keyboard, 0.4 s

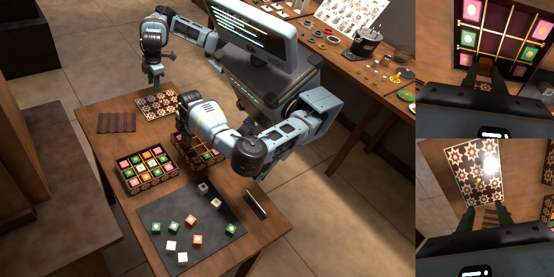R -147 820 1033, 0 100 0, 54 0 -84, 45. L 11 898 797, -1 100 1, 54 1 -84, 29. Base. Camera 968, 8 74 67, 99 -11 0

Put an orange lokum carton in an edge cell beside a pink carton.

L> f21 x3
